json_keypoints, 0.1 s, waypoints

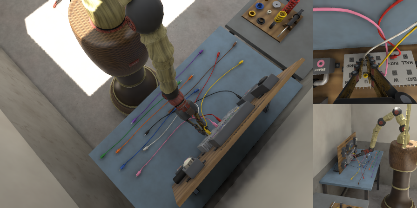R 688 110 81, 86 19 -48, -21 98 2, 11. Base. Camera 679 -135 1046, -25 12 -96, 55 83 -4
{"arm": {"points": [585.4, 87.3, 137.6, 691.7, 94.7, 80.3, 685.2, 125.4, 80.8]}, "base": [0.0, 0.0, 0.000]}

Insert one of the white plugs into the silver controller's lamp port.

{"arm": {"points": [587.6, 87.2, 137.0, 694.5, 88.7, 78.3, 685.4, 131.3, 79.0]}, "base": [-0.1, -0.5, 0.000]}
